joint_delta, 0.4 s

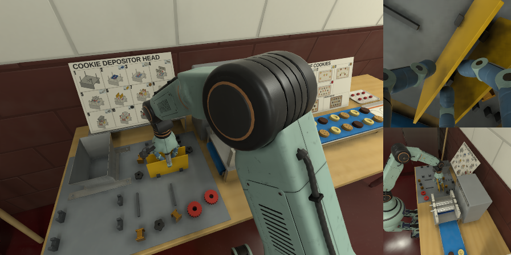R joints -20 24 96 -4 53 21, 450 168 874, -6 -1 -100, 100 0 -6, 30, tips 0 -23 146, 19 11 146, -20 12 146. Torso joints 184. Base. Camera 56 186 1437, 68 -21 -70, -29 -96 0

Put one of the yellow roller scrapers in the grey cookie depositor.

R500500501500499500491t500505500i496498500m504498500 B500500500
